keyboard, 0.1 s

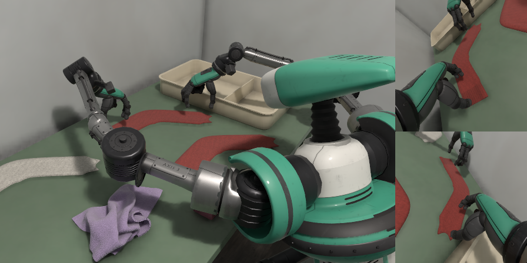R 42 584 1137, -2 100 0, -100 -2 3, 68, tips 15 5 124, 24 86 126, 6 89 125, -10 40 66, -21 39 60. L -225 591 1011, 1 100 1, -59 1 -81, 67, tips 15 -5 124, 24 -86 126, 6 -89 125, -10 -40 66, -21 -39 59. Base. Camera 644, 3 52 85, 100 -6 0

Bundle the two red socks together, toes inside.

R> s1 x21 thumb 0 5 0 middle 0 -4 0 L> x22 thumb 0 -4 0 index 0 4 0 middle 0 4 0
